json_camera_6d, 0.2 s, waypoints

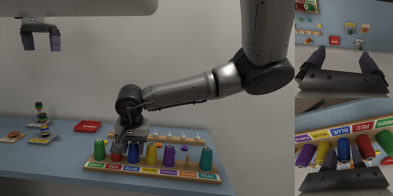R -45 158 578, 1 86 51, -99 -5 11, 41. L -365 -176 629, -2 96 27, -98 -8 19, 94. Base. Camera 378, 2 -96 -27
{"right": {"position": [-0.045, 0.158, 0.578], "rotation": [-0.125, 0.502, -0.856, -0.992, -0.053, 0.113], "gripper": 0.041}, "left": {"position": [-0.365, -0.176, 0.629], "rotation": [-0.202, 0.261, -0.944, -0.979, -0.077, 0.188], "gripper": 0.094}, "base": [0.000, 0.000, 0.000]}

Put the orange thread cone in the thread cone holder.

{"right": {"position": [-0.043, 0.135, 0.582], "rotation": [-0.126, 0.504, -0.855, -0.992, -0.055, 0.114], "gripper": 0.041}, "left": {"position": [-0.365, -0.176, 0.629], "rotation": [-0.202, 0.261, -0.944, -0.979, -0.077, 0.188], "gripper": 0.094}, "base": [0.000, 0.000, 0.000]}
